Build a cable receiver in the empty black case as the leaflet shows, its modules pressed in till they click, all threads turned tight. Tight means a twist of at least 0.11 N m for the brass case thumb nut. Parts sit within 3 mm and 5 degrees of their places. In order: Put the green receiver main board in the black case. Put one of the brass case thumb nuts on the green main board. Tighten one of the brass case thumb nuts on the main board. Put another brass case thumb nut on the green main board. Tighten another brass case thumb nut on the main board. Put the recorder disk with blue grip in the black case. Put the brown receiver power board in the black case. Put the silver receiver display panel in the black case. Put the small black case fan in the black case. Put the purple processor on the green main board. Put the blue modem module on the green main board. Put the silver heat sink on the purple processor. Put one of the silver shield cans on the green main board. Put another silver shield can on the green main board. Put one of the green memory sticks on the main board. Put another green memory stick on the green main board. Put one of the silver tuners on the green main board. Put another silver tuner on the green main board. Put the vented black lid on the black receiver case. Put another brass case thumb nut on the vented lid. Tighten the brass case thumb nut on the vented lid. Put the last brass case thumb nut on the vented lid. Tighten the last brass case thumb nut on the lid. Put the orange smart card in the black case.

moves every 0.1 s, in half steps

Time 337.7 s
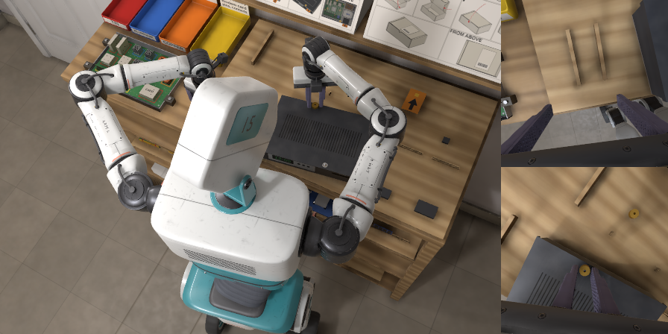C563 R519840474501600503600499501026e558770410 L439837467500600500585500448128e370757441

R484486479520496501500e542482477
R479486471527494501500
R474486467532494501506
R471486467534494501500
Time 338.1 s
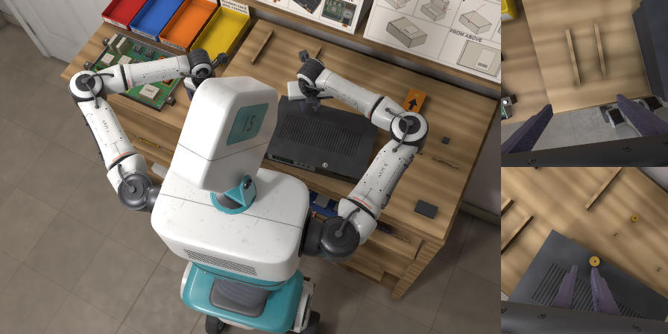C563 R514836468500597525600499505027e569766403 L439837467500600500585500448128e370757441

R485486488530502502500
R511488531520516501500
R539500563513526501500
R559518571513528501500
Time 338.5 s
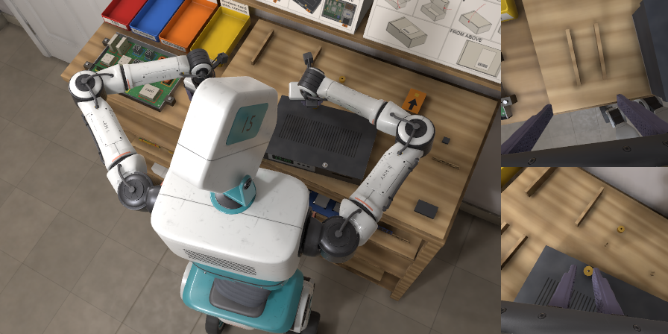C563 R518835476504592539600500491032e572766400 L439837467500600500585500448128e370757441

R573532567518526498500
R578540561521522496500
R574544561517516496500e503522498
R566540571509508499500
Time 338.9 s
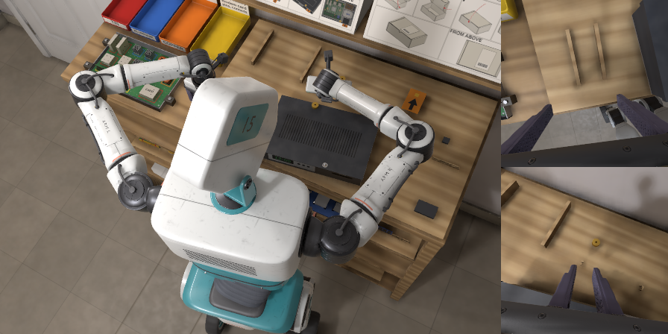C563 R535844490512586549597500476032e573772399 L439837467500600501585500448128e370757441

R555534579502500499500
R545530583494492502500
R534522573491490501500
R521514553494492502500
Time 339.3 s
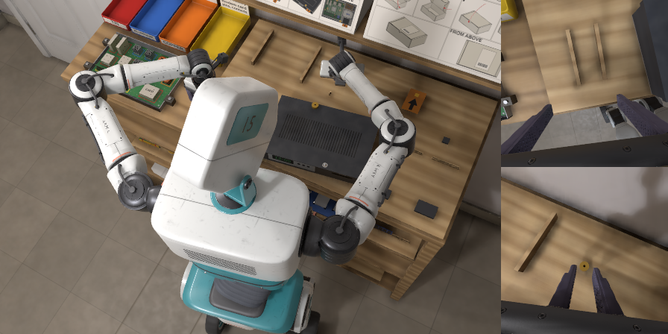C563 R544850507509589545598500480032e565777406 L439837468500600501585500448128e370758441

R509508532496494501500
hold
R499500503
hold
